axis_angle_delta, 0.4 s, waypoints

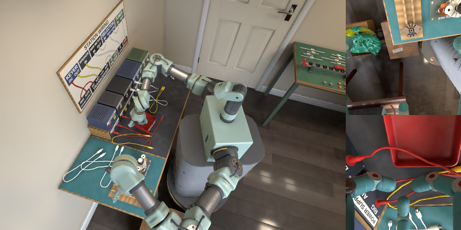R 486 -183 82, 23 -8 -97, -33 93 -16, 24, tips 0 -20 133, 18 10 132, -17 10 133. L 458 282 310, 0 0 -100, 0 -100 0, 142, tips 0 82 147, 71 -41 147, -71 -41 147. Base. Camera 352 508 1190, -8 -55 -83, -100 6 5

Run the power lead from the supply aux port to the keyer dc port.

right position: -4.6 -1.7 0.4; rotation: -0.16 0.15 0.97 41.8; gripper: 2.4; thumb: 0.0 0.0 0.0; index: 0.1 0.0 0.0; middle: -0.1 0.1 0.0
left position: 0.0 0.0 0.0
base: 0.0 0.0 0.0
